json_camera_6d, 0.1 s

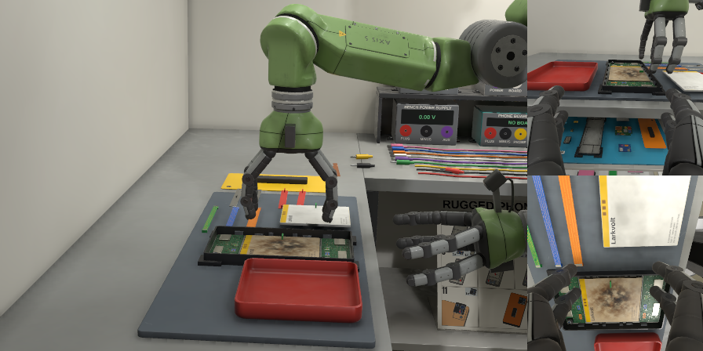R 39 49 1175, -2 97 24, 100 3 -7, 97, tips 18 -56 147, 18 56 147, -18 56 147, -18 -56 146. L 197 98 1069, -98 14 11, 8 -23 97, 126, tips 18 74 147, 18 -74 147, -18 -74 146, -18 74 147. Base. Camera 379, 1 -97 -24
{"right": {"position": [0.039, 0.049, 1.175], "rotation": [0.078, -0.238, 0.968, 0.997, 0.034, -0.072], "gripper": 0.097, "thumb": [0.018, -0.056, 0.147], "index": [0.018, 0.056, 0.147], "middle": [-0.018, 0.056, 0.147], "ring": [-0.018, -0.056, 0.146]}, "left": {"position": [0.197, 0.098, 1.069], "rotation": [-0.164, -0.962, -0.218, 0.079, -0.233, 0.969], "gripper": 0.126, "thumb": [0.018, 0.074, 0.147], "index": [0.018, -0.074, 0.147], "middle": [-0.018, -0.074, 0.146], "ring": [-0.018, 0.074, 0.147]}, "base": [0.000, 0.000, 0.000]}

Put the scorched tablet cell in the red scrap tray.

{"right": {"position": [0.028, 0.061, 1.129], "rotation": [0.078, -0.222, 0.972, 0.997, 0.031, -0.073], "gripper": 0.097, "thumb": [0.018, -0.057, 0.147], "index": [0.018, 0.056, 0.147], "middle": [-0.018, 0.056, 0.147], "ring": [-0.018, -0.056, 0.146]}, "left": {"position": [0.199, 0.105, 1.064], "rotation": [-0.154, -0.963, -0.220, 0.070, -0.233, 0.970], "gripper": 0.126, "thumb": [0.018, 0.074, 0.147], "index": [0.018, -0.074, 0.147], "middle": [-0.018, -0.074, 0.146], "ring": [-0.018, 0.074, 0.147]}, "base": [0.000, 0.000, 0.000]}
